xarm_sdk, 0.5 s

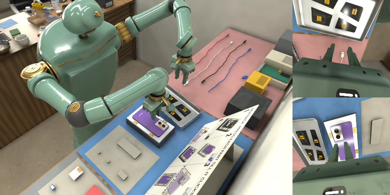R 567 14 103, 0 0 -100, 0 -100 0, 19. L 513 270 108, 0 -1 -100, -99 15 0, 40. Base. Camera 901 -401 790, -46 50 -73, 74 67 -1
right.set_servo_cartesian([567.2, 13.9, 103.0, -179.8, -0.1, 0.0])
right.set_gripper_position(145)
left.set_servo_cartesian([512.6, 269.8, 107.7, 180.0, -0.4, -98.5])
left.set_gripper_position(310)
base.move(0.0, 0.0, 0.0)

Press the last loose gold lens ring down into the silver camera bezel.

right.set_servo_cartesian([528.0, -44.6, 135.2, -179.7, -0.3, 0.2])
right.set_gripper_position(649)
left.set_servo_cartesian([512.5, 269.5, 107.8, 180.0, -0.3, -98.5])
